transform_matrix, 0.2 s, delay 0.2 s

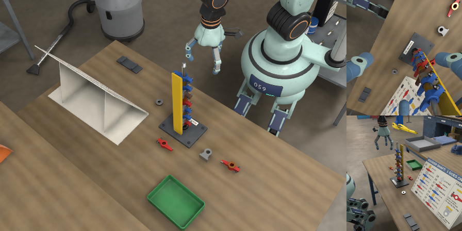R 304 -152 338, 0 1 -100, 99 -12 0, 97, tips 0 -57 146, 49 28 147, -49 28 146. Base. Camera 1076 217 1171, -49 -33 -80, -53 85 -2
matrix: 0.123 0.992 0.001 0.304 0.992 -0.123 0.007 -0.152 0.007 0.000 -1.000 0.338; gripper: 0.097; thumb: 0.000 -0.057 0.146; index: 0.049 0.028 0.147; middle: -0.049 0.028 0.146
base: 0.000 0.000 0.000

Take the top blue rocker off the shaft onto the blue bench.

matrix: 0.123 0.992 0.002 0.358 0.992 -0.123 0.001 -0.197 0.001 0.002 -1.000 0.334; gripper: 0.098; thumb: 0.000 -0.056 0.146; middle: -0.049 0.029 0.146
